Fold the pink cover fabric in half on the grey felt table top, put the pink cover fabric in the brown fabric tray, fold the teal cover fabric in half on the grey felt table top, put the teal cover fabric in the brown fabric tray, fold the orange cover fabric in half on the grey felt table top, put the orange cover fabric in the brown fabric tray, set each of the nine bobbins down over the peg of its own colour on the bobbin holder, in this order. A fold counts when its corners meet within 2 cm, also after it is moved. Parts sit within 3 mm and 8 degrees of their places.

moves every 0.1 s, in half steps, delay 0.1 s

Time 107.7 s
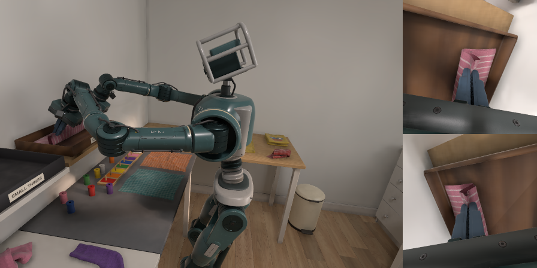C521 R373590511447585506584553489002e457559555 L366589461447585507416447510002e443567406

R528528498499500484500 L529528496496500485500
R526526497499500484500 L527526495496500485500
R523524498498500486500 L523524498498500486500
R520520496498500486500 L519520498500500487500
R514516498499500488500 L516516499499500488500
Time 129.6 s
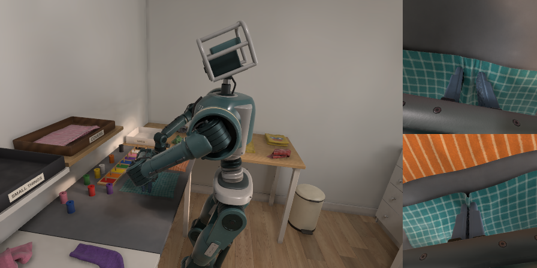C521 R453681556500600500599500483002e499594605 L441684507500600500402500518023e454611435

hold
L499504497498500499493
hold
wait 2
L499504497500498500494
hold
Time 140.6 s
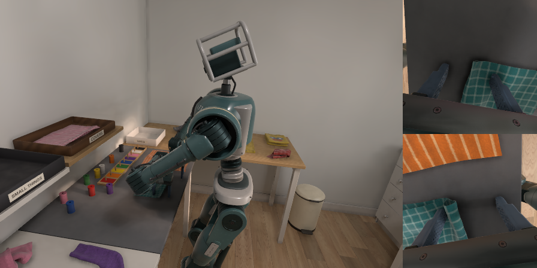C521 R475684550500600500599500488084e508595608 L462684501500600500401500512070e456615428

R512500499
R507500499
hold
hold
R504500500 L503502499
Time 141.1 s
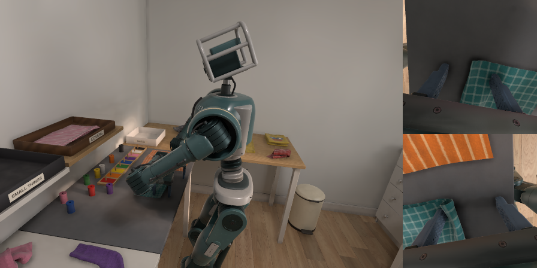C521 R478684550500600500599500488084e508595609 L462684501500600500401500512070e456615428

R509500500500500500497 L503500499
R508494502500500500497 L503496499
R504488502 L502490501498500499497
R497482501 L500482500
R497478501500500500491 L500480500500500500495
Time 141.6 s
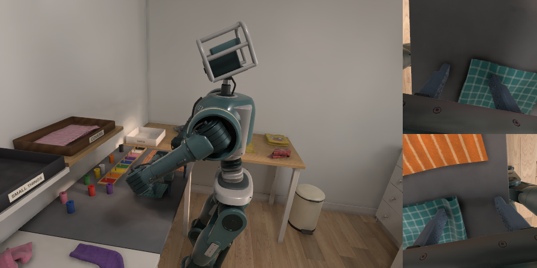C521 R479683550500600500599500488081e509594609 L463682501500600500401500512067e456615428

R495476502 L498478499
R492476503500500500487 L497476501500500500493
R488476503 L497474501
R483476503500500500487 L500474500500500500495
R482480505 L503478499
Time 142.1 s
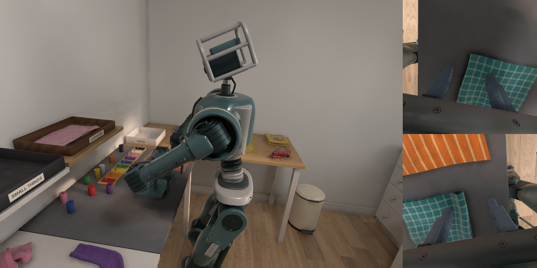C521 R477676550500600500599500488055e510591611 L462676501500600500401500512050e454612427

R483484503 L500482500
R490492502
R496498500
hold
hold
R501510498 L502510501
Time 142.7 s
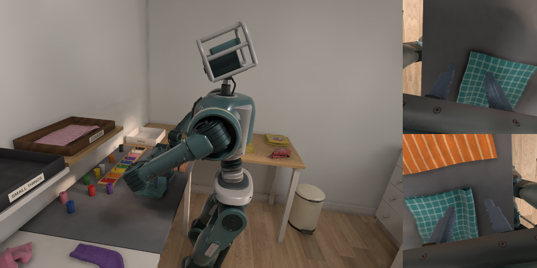C521 R474673551500600500599500488050e509590611 L462673501500600500401500512050e454611427

R501522498500500500496 L502520501500500500497
R502530496 L502530501
R502532496 L502532501
R501528498 L502528501
R500522500 L500522500
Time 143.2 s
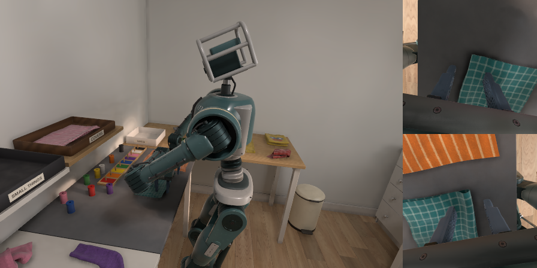C521 R474679550500600500599500488046e508592609 L463679501500600500401500512047e455613428

R498516499 L498518499
R500514500 L500514500
R500514500 L502512501
R500512500500500500495 L500512500500500500494
R498506499 L497508501
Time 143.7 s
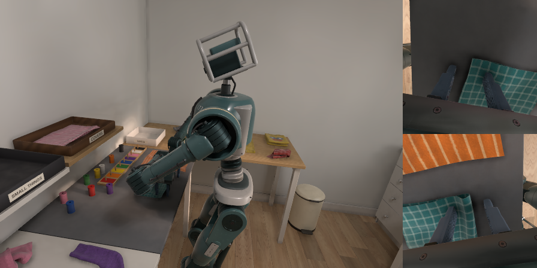C521 R474684550500600500599500488046e507595608 L463683501500600500401500512047e456615428

R497502501500500500490 L496502500500500500494
R496502500 L494502499
R496502500501500498495 L494504499500500500495
R496502500 L493504501
R496502500498500499495 L494502499501500498495
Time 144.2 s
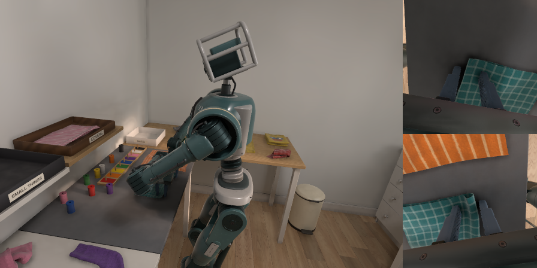C521 R473684550500600500599500488031e506595608 L462684502499600500401499512031e457615428

R495502502 L491502500
R495502502500500500493 L494504499500500500494
R493504501 L494504499
R496502500500500500496 L496502500498500499495
R493502501 L493504501
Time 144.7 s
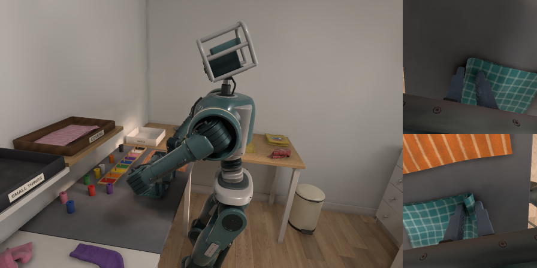C521 R472684551500600500599500488018e506595608 L460684502499600500401499512019e456615428

R493502501500500500495 L494504499501500498495
R493502501 L491504500
R492502503500500500496 L491504500500500500497
R490502502 L491504500
R490504502 L491504500
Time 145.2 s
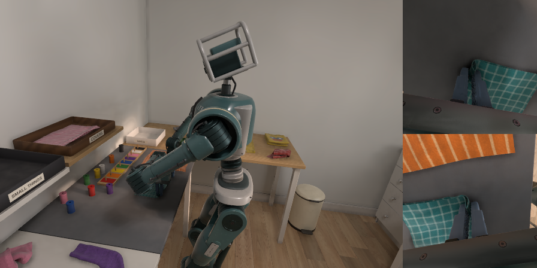C521 R471684551500600500599500488005e505595607 L459684502500600500401500513008e456615428

R490504502 L489504499
R489502504 L489504499
L491502500
R495500502
hold
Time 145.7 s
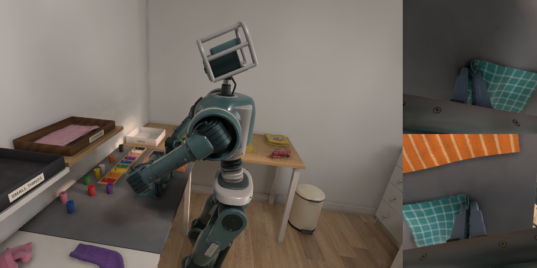C521 R470684551500600500599500488005e505595607 L458684502501600500401501512008e456614429

R496500503500500500495 L496500498
R497500501
hold
hold
hold
R497490501 L496490500
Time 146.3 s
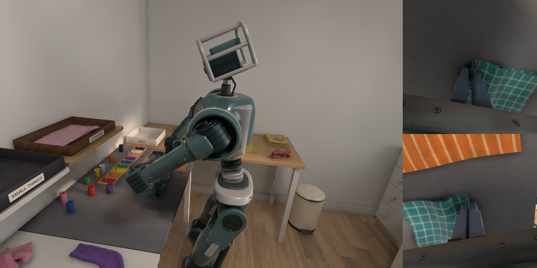C521 R469684551500600500599500488002e504595607 L458684502500600500401500512008e456614429

R493478501 L494480499e491484500
R490470502 L492470498
R488466501 L492466498
R487464500 L491464500500500500495
R485462499 L488462501
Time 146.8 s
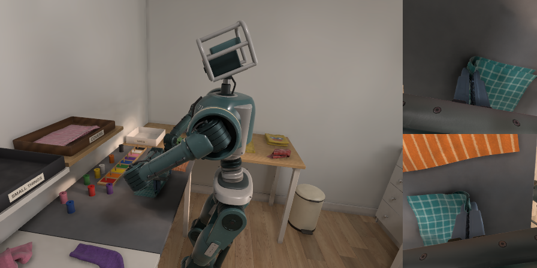C521 R467678551500600500599500488002e504592608 L456678502500600500401500512005e454611428

R483460499 L489460499
R481458498501500503500 L486458498499500502500
R475454497501500507500 L479454497499500506500
R469448496500500509500 L473450496500500509500
R465448494501500512500e488480501 L470448493501500512500
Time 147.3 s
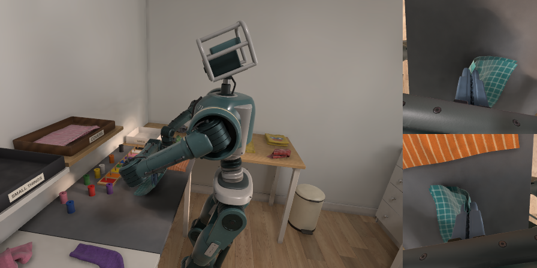C521 R462667551498600501599502488002e503589609 L452666501498600500401498512002e451606427

R464448492502500514500e487480500 L469448492502500514500
R465448490501500516500e489484499 L469450490503500517500
R466448488502500519500e488486497 L470448488502500519500
R468446483503500517500 L473444483500500518500
R470440479501500516500 L475442479501500516500
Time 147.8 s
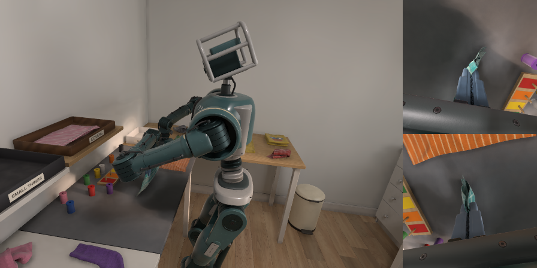C521 R452653548484599502598516488002e501584609 L444652499484599502402484512002e447598423

R473434474501500516500 L473436472501500516500
R471426468502500519500 L473428469503500517500
R469424463502500519500 L471424464502500519500
R471424459503500517500 L470426461502500519500e493452459
R471426459501500516500 L471426459501500516500
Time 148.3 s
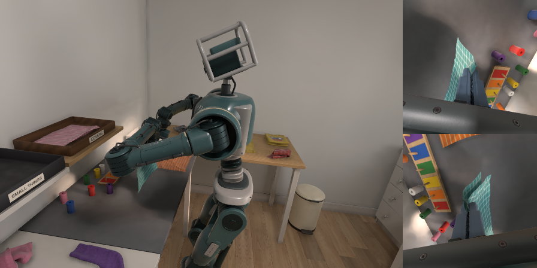C521 R444634541468595504594532489002e493580606 L436634491468595504406468512002e444589415

R469426459500500518500 L471426459501500516500
R471426459500500518500 L471426459501500516500
R471424459503500517500 L471426459501498516500
R472424460503500517500e455462463 L471426459501498516500
R471422462501502516500 L471424462502500519500
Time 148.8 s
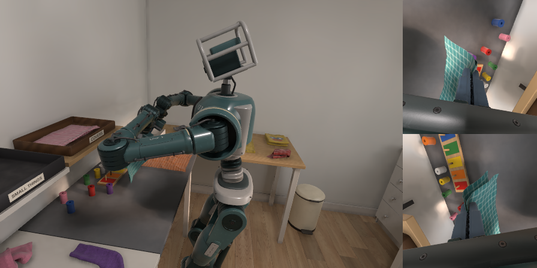C521 R436614530454588505588547490002e481574598 L428613480454589506412454511002e444577404

R472422465501500516500 L472422465502500519500
R472420467501500516500 L473420467501500516500
R473420467503500517500 L471420468501500516500
R473420467503500517500 L471420468501500516500
R474420470501500516500 L473420469501500516500
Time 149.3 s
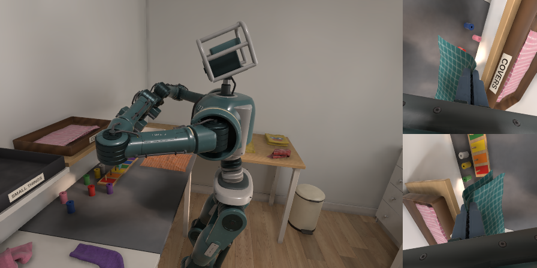C521 R428592520441580507580560490002e472563588 L421592471440580507421440510002e447567395

R473418472501500516500 L473418472501500516500
R473418472501500516500e492438470 L473418472501500516500e516462475
R476418471501500516500e500426471 L473418472503500517500
R478416472501500516500e500438471 L473416474503500517500
R477418474501500516500 L474418476502500514500
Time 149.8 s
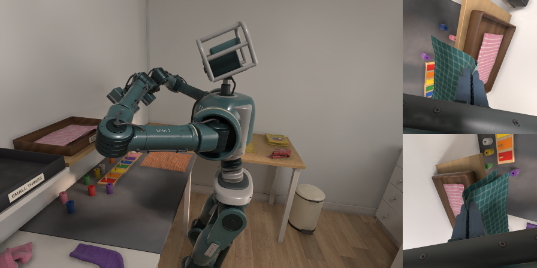C521 R421570512430571509570571491002e468548579 L414569463429570509430429509002e451558388

R478430481502500514500 L479430479501500512500
R484444483502498510500 L484444483501500512500
R490462489501500507500 L487462490
R494478495500500504500 L492478494500500504500
R496490498
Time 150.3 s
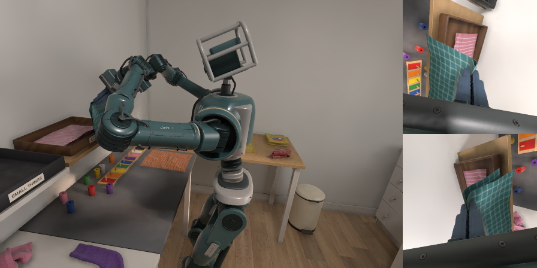C521 R416553507423563510562578492002e468539573 L409552457422562510438422508002e454552385

hold
L500500500
hold
hold
hold
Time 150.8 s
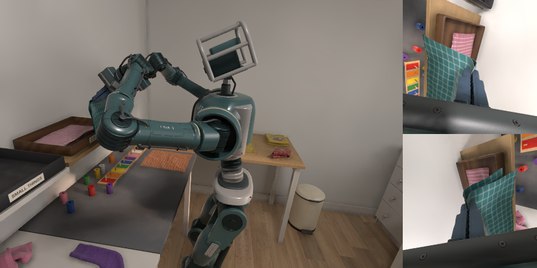C521 R415551507422562509561579492002e468539572 L408551457422562510439421508002e454552385

hold
hold
hold
hold
R489500499 L491500500
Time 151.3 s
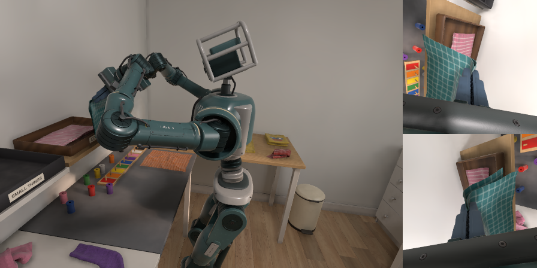C521 R415551507422562509562578492002e468539572 L408551457422562510439421508002e454552385

R478498500501500503500 L479500501
R465498503 L465498503501500503500
R455498505501500503500 L454498505
R443498504 L445498505501500503500
R437498503500500504500 L437498506500500504500
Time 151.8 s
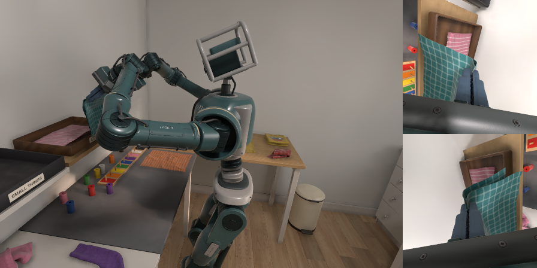C521 R408551507421561510561579493002e467540571 L401551458421561510439421507002e453553387

R434498504 L433498506500500504500
R433498506500500504500 L433498506500500504500
R432498508500500504500 L433498506500500504500
R433498506500500504500e492502483 L433498506500500504500
R436498505500500504500 L435498507500500504500
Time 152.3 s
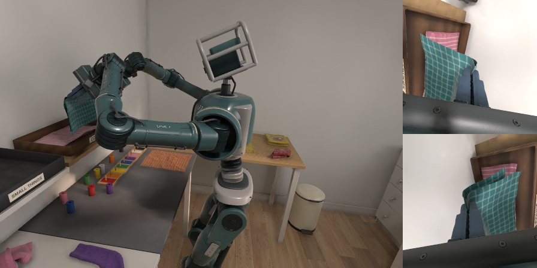C521 R390551509420559510558581493002e464542567 L383550459420559510442419507002e450554392

R439500507500500504500 L439500507502500505500
R442502506500500504500 L441502508
R442502506500500504500 L441502508500500504500
R442504506500500504500 L443504508500500504500e490496526
R443506508502500505500 L444504507502500505500
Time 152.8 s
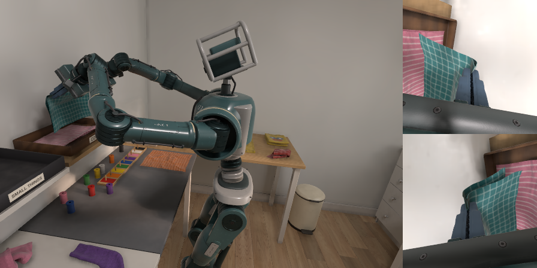C521 R373551510418556510556583493002e461544561 L366550461418556510444417507002e446555399

R443508508 L444506507
R444510507501500503500 L444510507500500504500
R448510506500500504500 L448510506
R455510505 L455510507
R464510505 L464510505
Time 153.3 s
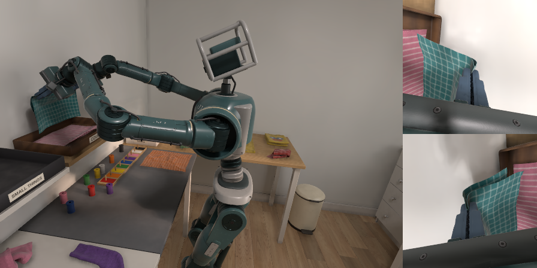C521 R358553512416553511553584494002e458546553 L351553463416554510447416507002e443555407

R472512502 L472512502
R477514502500500500500 L477514502
R479516501 L480516504
R481520502 L483518503
R486522502499500497500 L486520502501500498500
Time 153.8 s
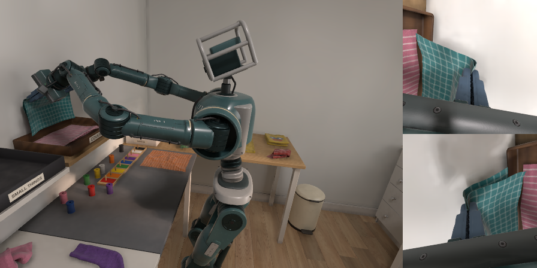C521 R350557513416553510553585494002e457548546 L343556464416553510447415507002e442556413

R493522501 L493522501499500497500
R500522500500500496500 L500524500500500496500
R509522500501500494500 L507524499500500496500
R515522496499500493500 L514520498499500493500
R519520498499500493500 L520518496499500493500
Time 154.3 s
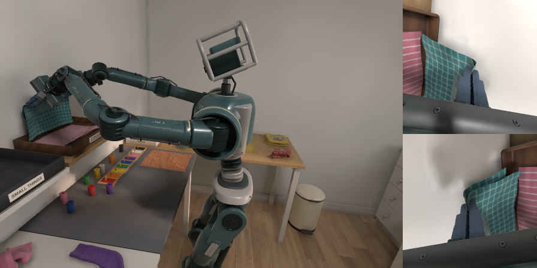C521 R349563513418556510556583493002e456551545 L342562464418556510445417507002e442558414

R521516499499500493500 L523516498499500493500
R523514498499500493500 L523516498499500493500
R526514497499500493500 L524514496499500493500
R525512499499500493500e506494520 L524514496499500493500
R525512499499500493500e505496518 L526514497499500493500e504498482
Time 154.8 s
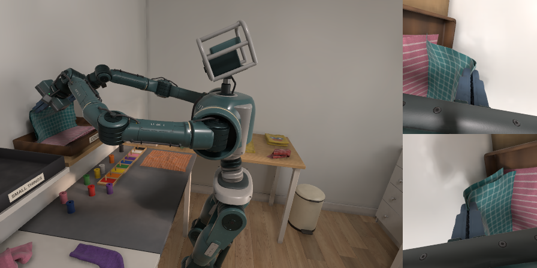C521 R355567513422561510561579493002e457553550 L348567463421561509439421508002e442560410

R526514497499500493500 L526516497500500491500
R527520495498500490500 L526518497498500490500
R526524497499500488500 L528522498499500488500
R526524497500500487500 L528524498500500487500
R529526496499500484500 L529526496499500484500
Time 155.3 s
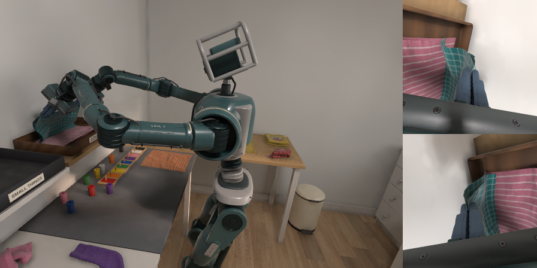C521 R362572512427568509567574492002e457553554 L355571462427568509433426508002e443561406

R528526498499500484500 L529528496497500483500
R528530498497500483500 L529530496499500484500
R528532498497500483500 L529530496499500484500
R529532496499500484500 L529530496497500483500
R529530496499500484500 L529530496497500483500
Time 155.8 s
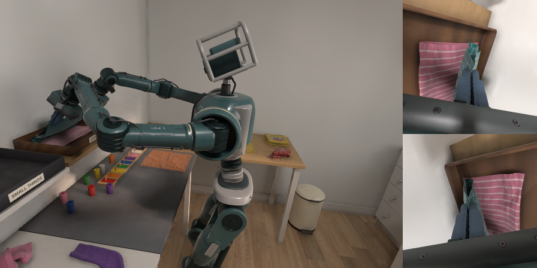C521 R370580511438578507577563490002e457555556 L363579461438578508423437509002e444563404

R528530498497500483500 L528530498497500483500
R528528498497500483500 L526530497499500484500
R526526497499500484500 L526528497499500484500
R524524496499500484500 L526524497498500486500
R524524496498500486500 L524522496498500486500
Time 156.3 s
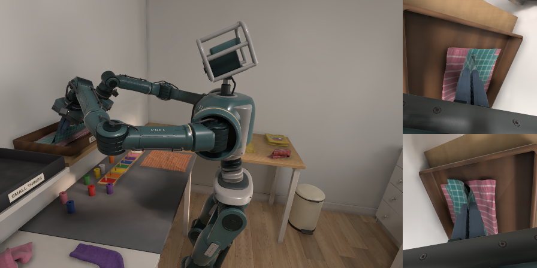C521 R377587510450586506586550489002e457558557 L370587461450586506414450510002e444565403

R523524498498500486500 L524524496499500484500
R523522498498500486500e501500503 L523522498498500486500
R521520497500500487500 L521520497498500486500
R519514498499500488500 L519516498497500488500
R516514499499500488500 L516512499498500490500
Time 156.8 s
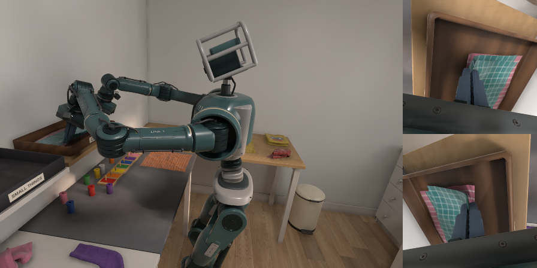C521 R384593509462592505592539489002e457559557 L377593460462592505408462511002e444567403

R512510499500500491500 L512510499499500493500
R510506498500500496500 L508506497500500496500
R505504498499500497500 L505504498
R502502501
hold
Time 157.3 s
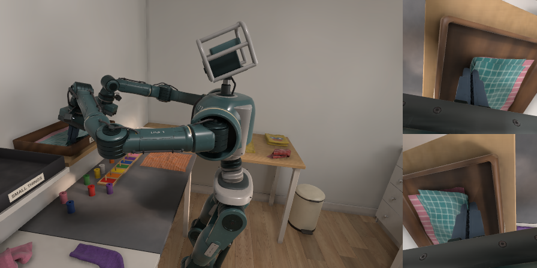C521 R387596509468595504594532488002e457560557 L380595459467594504406467512002e444567403

hold
R503498499500500500511 L503498499500500500512
R507496499500500500520 L507496499500500500520
R504492500 L504492500
R500488500501500503512 L500488500500500500511
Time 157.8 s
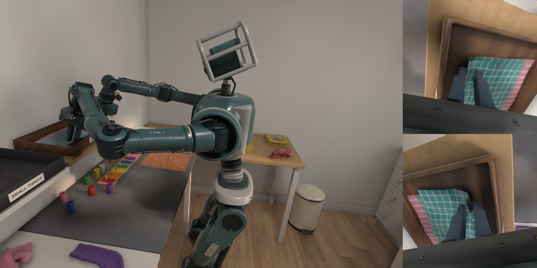C521 R388595509468595504594532488018e457560558 L381595459467594504406467512019e444567402

R497484501 L497484501499500502500
R497482501500500504500 L496482500501500503500
R491478500500500504500 L493478501502500505500
R486476502502500505500 L486474502501500507500
R481476502501500507500 L480476504499500506500
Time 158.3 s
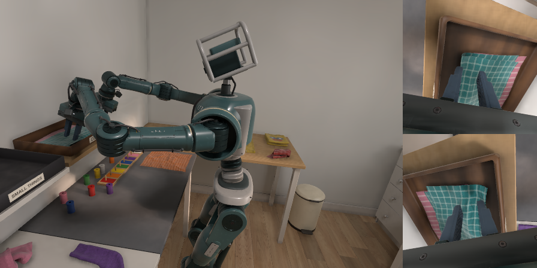C521 R386590509465594504593535489026e457558557 L379590459464593505407464511026e444565403

R477478502501500507500 L476478504499500506500e500482509
R477484502499500506500 L477482502501500507500
R481488502500500504500 L479488501
R488492501 L488494501501500503500
hold
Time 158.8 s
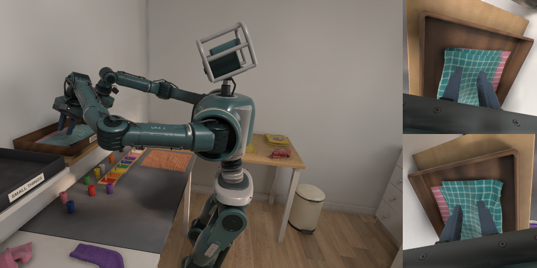C521 R381586510460592505591540489026e457556554 L374585460460592505409460511026e443562406

L500500500
R500500500
R497502501500500500493 L497502501500500500494
R493506501501500498500 L492506503499500497500
R488512501500500496493 L488510507498500495491
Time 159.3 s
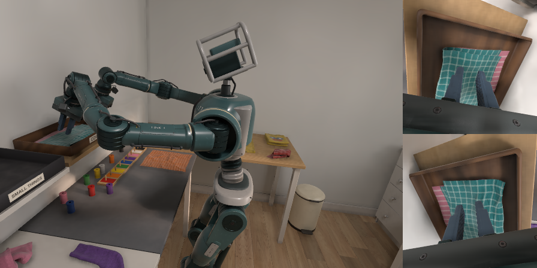C521 R380586510460592505591540489019e457556554 L373585460460591505409459511020e443562406

R484516501499500493500 L484514510499500493500
R484520501499500493495 L481516511499500493495
R486522502498500495500 L482520509501500494500
R488524503498500495495 L485522508500500496494
R489524504500500496500 L488522507500500496500
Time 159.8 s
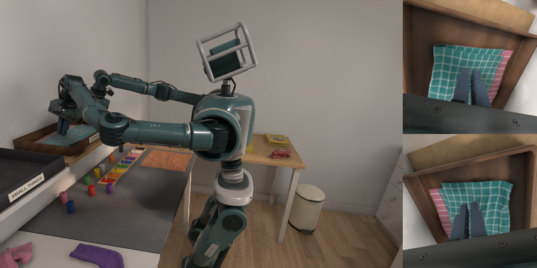C521 R376591510465594504593535488001e456557548 L369590463466594505407465511002e442562413

R493522501500500496500 L490520506500500496500
R495516502 L495516502499500497500
R497512501501500498500 L497512501
R497512501501500498500 L497512501
R497512501 L497512501501500498500
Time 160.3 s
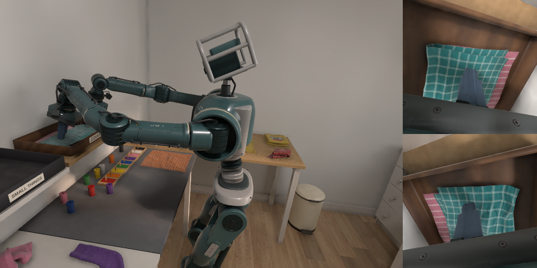C521 R375595511468595504594532489000e455559545 L367594464468595504406468512000e441563417

R499514502 L497514501
R501512503 L499512502
R499512502 L500512500498500499500
R500510500499500497500 L499510497
R496506498 L499506497
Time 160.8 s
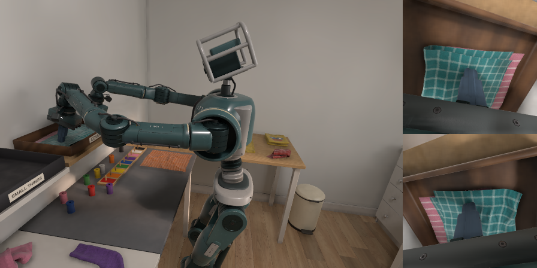C521 R374599511469595504594531489000e455561546 L366598464469595504406469512000e441565418

R493502497500500500500 L500502496
R494500495 L500500496
R493500497 L500500496
R491500496 L500500496
R492500494 L501500494
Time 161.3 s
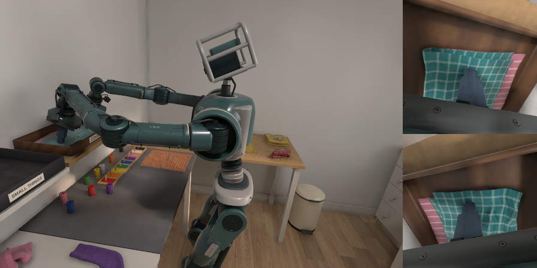C521 R373599510470595504594531488000e455561542 L366598463469595504406469512000e441565417

R491502496 L499500493
R491502496 L500500496
hold
hold
hold
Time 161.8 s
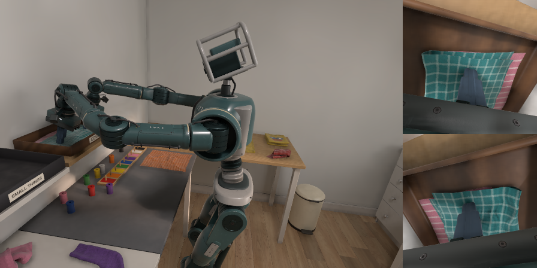C521 R371599509469595504594531488000e455560537 L366598462469595504406469512000e441565416

R497490501 L497490501
R496480500499500502500 L496482500501500503500
R489478504501500507500 L489480504502500505500
R480484508501500512500 L484484506501500507500
R471490510502500514500 L480490508500500509500
